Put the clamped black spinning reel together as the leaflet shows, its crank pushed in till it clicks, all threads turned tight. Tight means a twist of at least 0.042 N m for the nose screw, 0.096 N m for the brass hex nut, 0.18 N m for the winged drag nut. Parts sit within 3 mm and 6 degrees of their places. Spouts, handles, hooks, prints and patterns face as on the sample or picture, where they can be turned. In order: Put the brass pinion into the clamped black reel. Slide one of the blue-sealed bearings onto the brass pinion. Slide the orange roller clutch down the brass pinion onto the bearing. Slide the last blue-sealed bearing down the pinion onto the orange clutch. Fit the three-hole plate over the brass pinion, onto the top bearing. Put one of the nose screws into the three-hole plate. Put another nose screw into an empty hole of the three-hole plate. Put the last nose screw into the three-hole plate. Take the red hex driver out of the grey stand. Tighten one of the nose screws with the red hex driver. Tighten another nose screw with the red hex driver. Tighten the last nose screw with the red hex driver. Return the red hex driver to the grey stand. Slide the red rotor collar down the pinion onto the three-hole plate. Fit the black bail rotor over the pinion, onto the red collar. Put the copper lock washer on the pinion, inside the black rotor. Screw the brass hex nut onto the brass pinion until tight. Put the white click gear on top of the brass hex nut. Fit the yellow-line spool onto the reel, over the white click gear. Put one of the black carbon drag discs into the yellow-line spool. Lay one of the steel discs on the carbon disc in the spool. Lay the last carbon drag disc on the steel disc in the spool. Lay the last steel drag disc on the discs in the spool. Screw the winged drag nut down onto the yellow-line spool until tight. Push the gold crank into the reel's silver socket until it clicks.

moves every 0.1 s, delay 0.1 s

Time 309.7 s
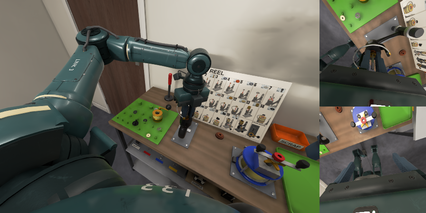C540 R576546263500600500579500439110e617504202 L529583330500600500598500518016e455521343 E537540

L501501500500552500500
L500501500500553500500
L500501500500553500500e501504501
L500501499500552500500
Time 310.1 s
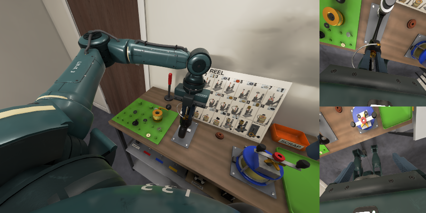C540 R576545263500600500579500439110e617504202 L529582330500600500581500442016e455523344 E537540

L500501499500552500500
L500501499500553500500e501505501
L500501499500553500500
L500501500500553501500
